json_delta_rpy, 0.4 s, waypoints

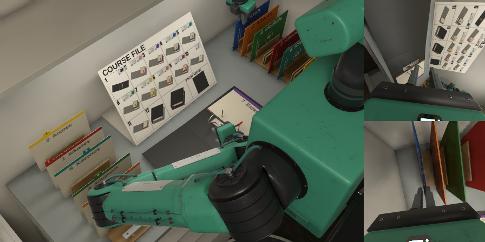R 674 -545 999, -1 -26 -96, -100 1 0, 9. L 371 -53 1008, 71 -33 -63, 62 -15 77, 28. Base. Camera -86 574 2086, 42 -43 -79, -72 -70 0

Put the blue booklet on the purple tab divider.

{"right": {"position": {"x": -1.2, "y": -2.1, "z": -12.3}, "rotation": {"roll": -0.2, "pitch": -0.4, "yaw": -0.1}, "grip": 0.00}, "left": {"position": {"x": -0.6, "y": 0.6, "z": 0.3}}, "base": {"forward": 0.1, "left": 0.0, "turn_left": 0.0}}
